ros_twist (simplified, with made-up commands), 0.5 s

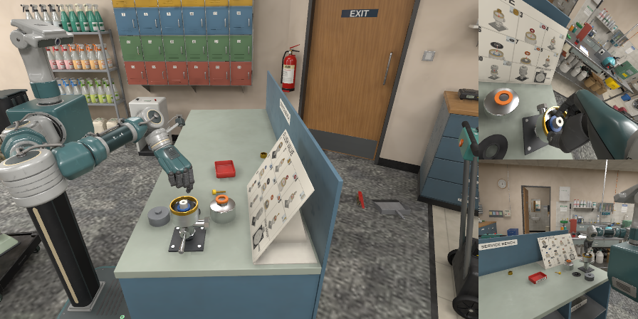R 522 -204 187, 2 2 -100, 77 -64 0, 20, tips 15 21 124, 16 67 125, 6 44 74, -10 40 66, -21 39 59. Base. Camera 702 -906 648, -1 89 -46, 100 0 -1

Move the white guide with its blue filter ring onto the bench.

twist: {linear: {x: 0.005, y: -0.054, z: 0.001}, angular: {x: -0.03, y: 0.00, z: 0.00}}
gripper: {position: 0.019}
thumb: {thumb_x: 0.000, thumb_y: 0.006, thumb_z: -0.001}
index: {index_x: 0.001, index_y: 0.000, index_z: -0.001}
middle: {middle_x: -0.002, middle_y: 0.000, middle_z: -0.001}
ring: {ring_x: 0.000, ring_y: 0.000, ring_z: 0.003}
little: {little_x: 0.000, little_y: 0.000, little_z: 0.002}
cmd_vel: {linear: {x: 0.000, y: 0.000}, angular: {z: 0.000}}
